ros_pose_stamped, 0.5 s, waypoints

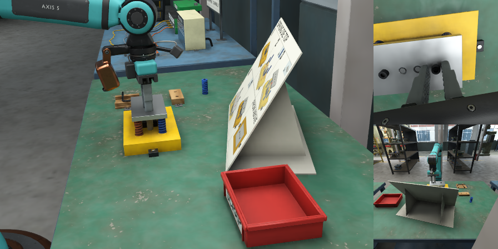R 533 -278 98, 0 0 -100, -30 -95 0, 19. Camera 99 -1221 465, 46 80 -38, 85 -52 -6
pose: {position: {x: 0.5332, y: -0.2781, z: 0.0982}, orientation: {x: -0.988, y: 0.152, z: 0.000, w: 0.000}}
gripper: {position: 0.0194}

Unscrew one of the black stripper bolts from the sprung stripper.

pose: {position: {x: 0.5334, y: -0.2783, z: 0.0990}, orientation: {x: -0.988, y: -0.155, z: 0.001, w: 0.001}}
gripper: {position: 0.0003}
